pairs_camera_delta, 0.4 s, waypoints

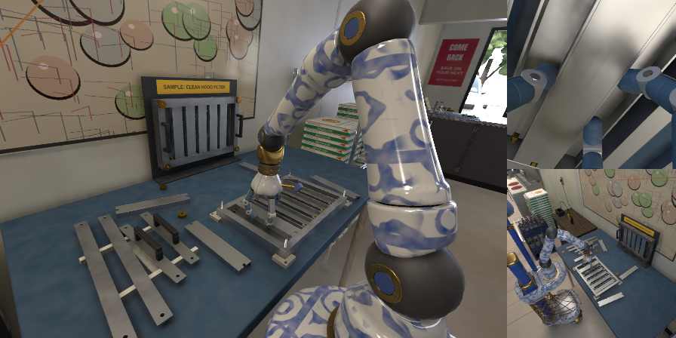R 31 146 704, -7 92 37, -66 24 -71, 51, tips 0 -38 147, 27 16 146, -26 16 146. Base. Camera 1301, 7 -92 -39

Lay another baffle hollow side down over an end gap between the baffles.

position x=+0 y=+5 z=+2 rotation rx=+0.0 ry=+0.0 rz=+0.0 grip=-15 thumb thumb_x=+0 thumb_y=+8 thumb_z=-2 index index_x=-2 index_y=-4 index_z=-2 middle middle_x=+0 middle_y=-4 middle_z=-1 | base forward=+0 left=+0 turn_left=+0.0
